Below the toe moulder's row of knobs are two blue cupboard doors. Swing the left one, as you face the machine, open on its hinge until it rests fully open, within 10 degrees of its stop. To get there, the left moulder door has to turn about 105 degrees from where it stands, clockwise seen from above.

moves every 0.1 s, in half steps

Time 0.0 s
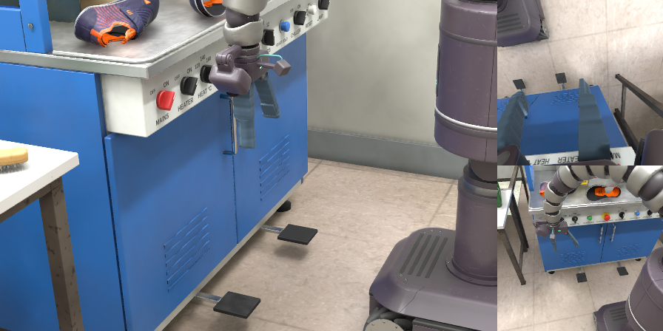C524 R497675655501600500457501410116e531549668

R501496502500500500495
R496498512499500506500
R491504533497500514489
R482510556494500523500
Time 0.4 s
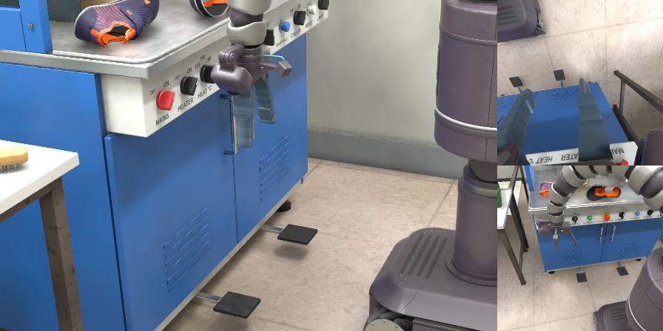C524 R495676658496600500457498410103e531548670

R479516575493498532491
R478518585493498536500
R481518593494496538490
R483518599497496538500
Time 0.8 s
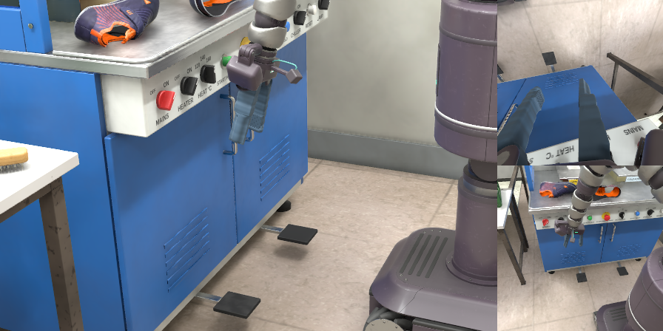C524 R490681678468594494462481409084e534549685

R488520603500496536489
R495520605505496535500
R503520607509498535490
R511520609513502533500
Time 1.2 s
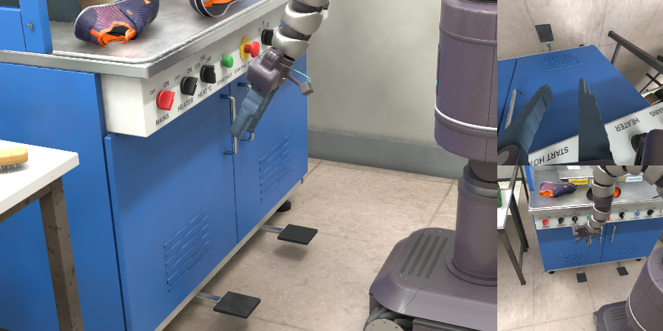C524 R489686698448585495470476408065e538561692

R519520606517504532489
R528520607522506531500
R534518606525510529497
R531518602528514527500e507592514
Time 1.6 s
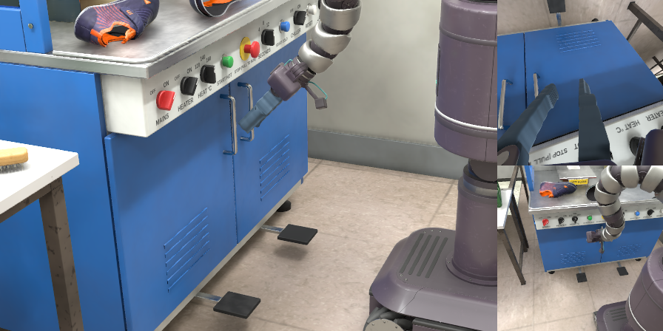C524 R495691724429570510471484406052e544579693

R529522602529518524500e499594527
R517522600527518522500
R507522595527520522500
R504520580522518519500
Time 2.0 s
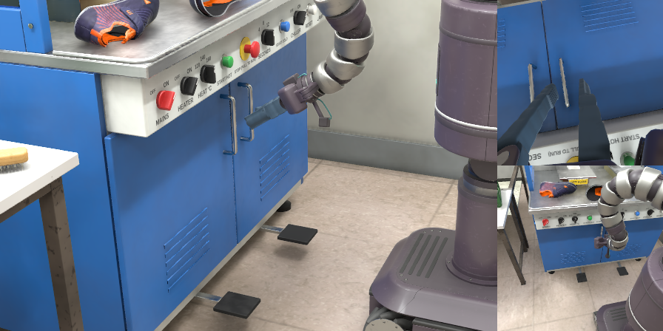C524 R497696745422553532460497408052e543598701

R499514562517516515500
R496508537510510510500
R499504513
hold
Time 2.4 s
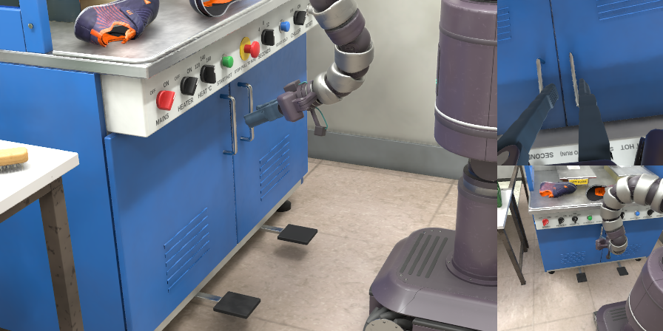C524 R497698752421547539455500411052e543607706

hold
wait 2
R503496501
hold
hold
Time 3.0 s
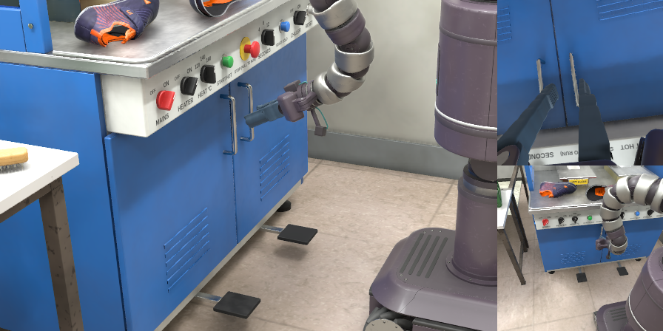C524 R497698752421547540455500411052e543607706

R498498501500500500492
R484504511
R467510523500500500487
R454514532
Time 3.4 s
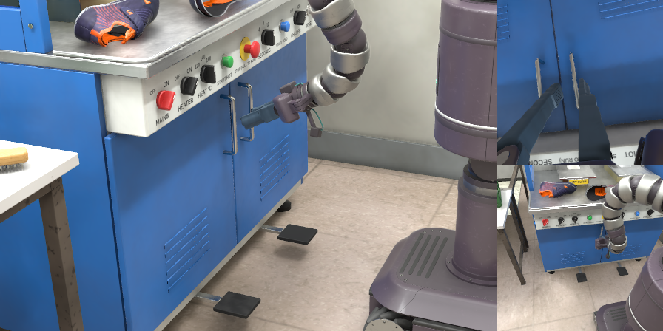C524 R493700754421547540455500411035e542607711

R448514538500500500494
R461510534
R475506524
R489500512
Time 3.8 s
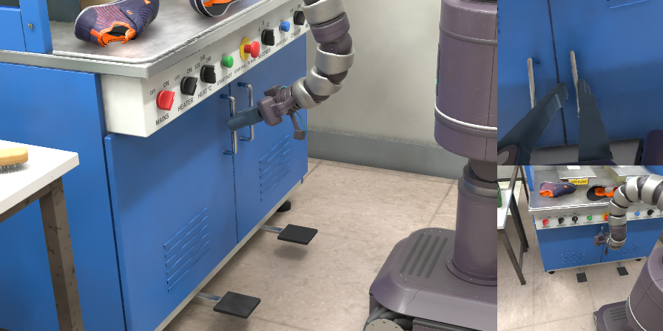C524 R484703761422547541454500411029e540609723

hold
hold
R499494503500500500471
hold
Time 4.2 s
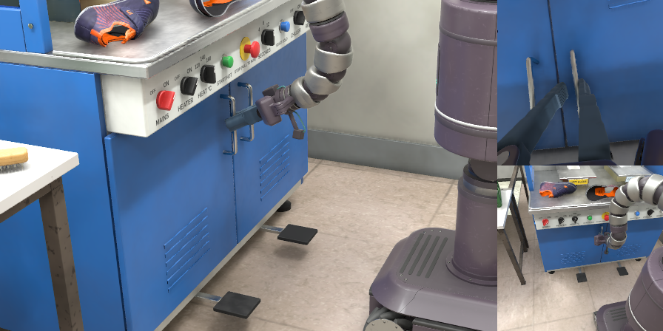C524 R484704761421547540455500411027e540608724

hold
hold
hold
hold
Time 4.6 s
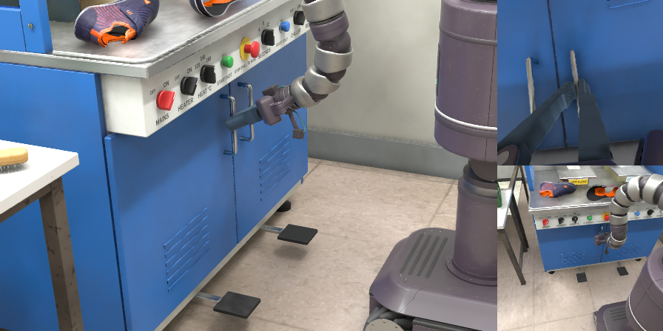C524 R484704761421548539455500411011e540608724

R506496498501502502500
R515496494501504502500
R529496485500508500500
R543496475500512500500
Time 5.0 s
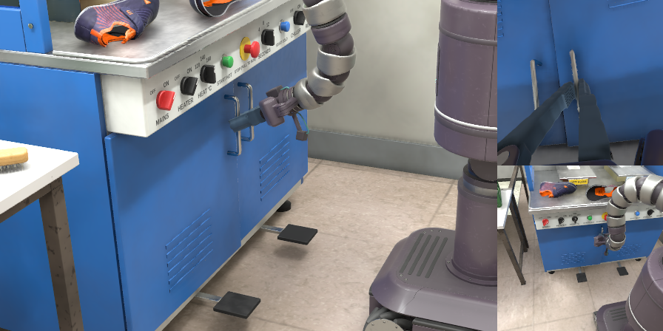C524 R488704759423547543452500413011e540609719

R559498462500516500500
R571498451500520500500
R575498444500522500500
R575500436500522500500
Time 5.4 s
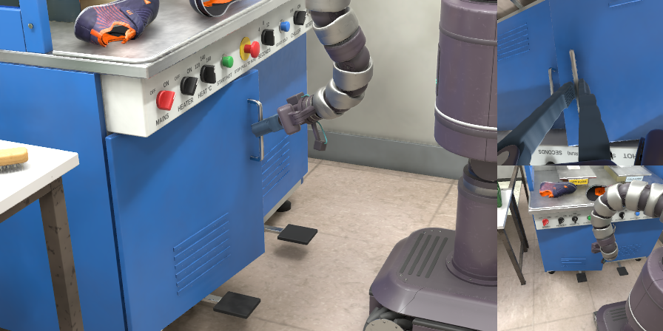C524 R501703750430547553439500420011e543612692

R573500433500522500500
R571500427499520498500
R569500424499520498500
R565500421499520498500
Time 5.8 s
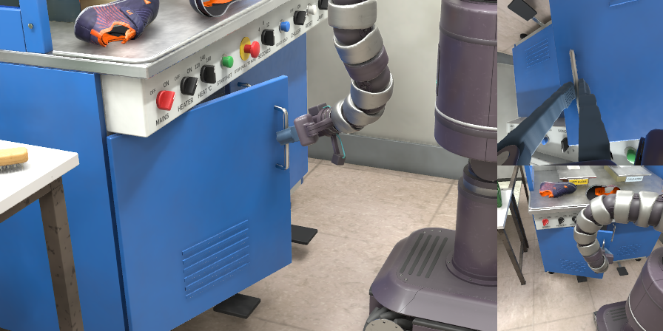C524 R517703735441546566426500433011e552613661

R561500419499520498500
R556502415497520499500
R549502420497516499500
R541502426497514499500
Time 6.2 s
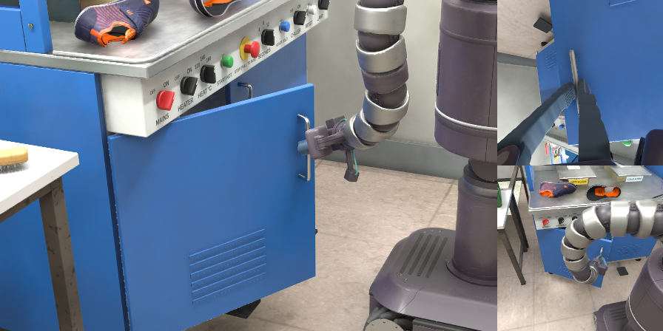C524 R531703715455546576414500449011e561611638

R534502436497512499500
R526502446497510499500
R516502460497506499500
R509502474497502499500
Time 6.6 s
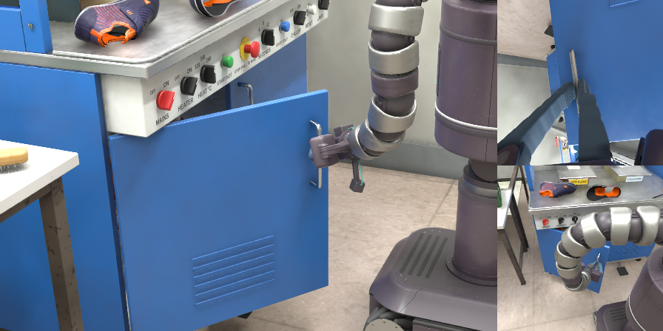C524 R536703705461546580410500456011e566610628

R504502485497500499528
R502502492
hold
hold
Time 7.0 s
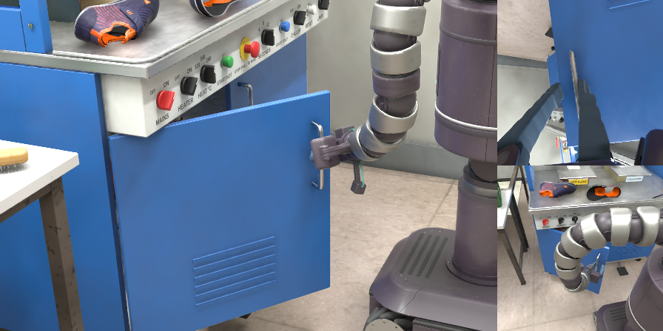C524 R536704703462547580410500457039e567609627

hold
hold
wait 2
R500482490
R499464481497500499500
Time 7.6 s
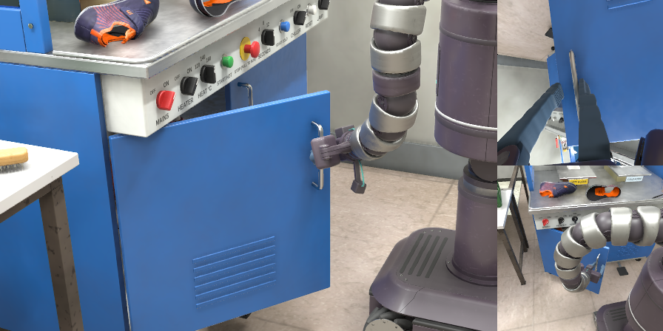C524 R536703702461547579410500456039e568608626

R497442478492500491500
R498424482487498485500
R499416488485498481500
R503416493484498480500
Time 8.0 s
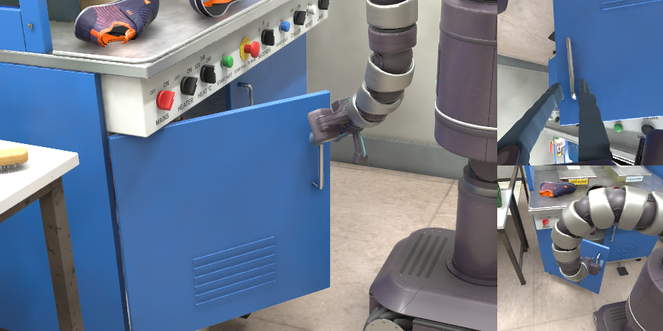C524 R536688698465558573411504454039e565584629

R502416499484496480500
R501416504484496480500
R499416513484496480500
R488420532481494479500
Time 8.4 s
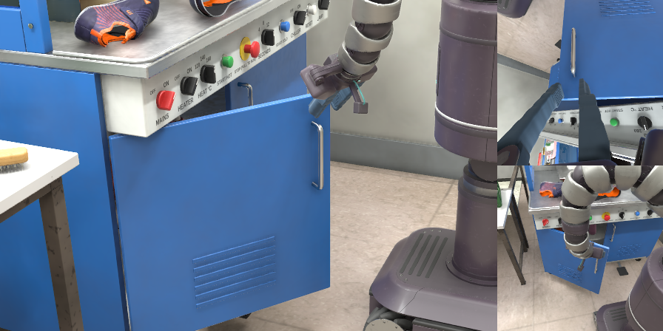C524 R536670698472573563415510449039e560554644

R479428554478490479500
R467452571476490480500e457408675
R461478585475488481500e453442707
R458506587474486484500e460472700
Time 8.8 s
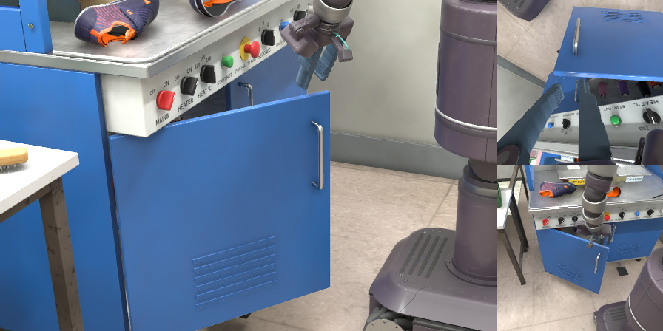C524 R529660713479587545422513439039e552533682

R464526578474486486500
R477550552472486488500
R492572520472486490500
R502566492475488493500
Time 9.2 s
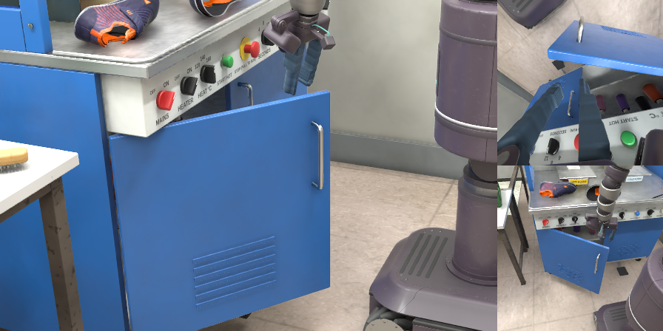C524 R523671724485596524429507429039e545537711

R512544472478490493500
R521522464485492496500
R523508460491496497500e502506499
R529500446493498497500
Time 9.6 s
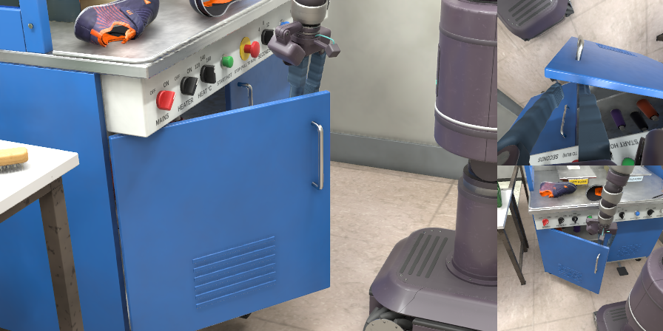C524 R527678717489599512434502425039e543542713

R537498433493500497500
R543498417
R545500406495500496500e511506456
R545500399495500496500
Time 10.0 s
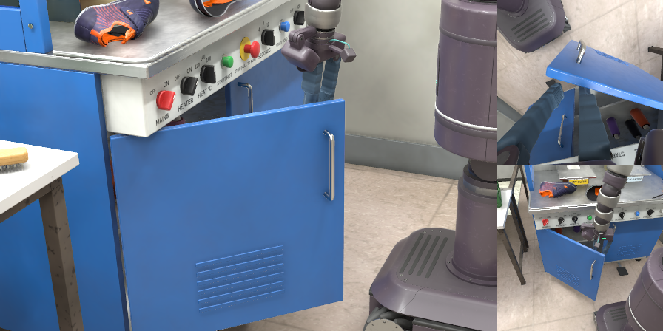C524 R535678700490599509434500425039e546542706

R539498398493500497500
R532498395
R525498395493500500500e510506433
R519498397
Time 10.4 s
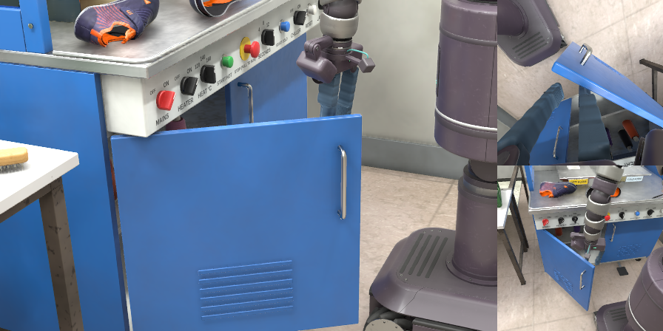C524 R541678680491599506434499425039e548543690

R515496395492500503500
R509496392492498503500
R504496393492498503500e514506432
R496496391491500504500
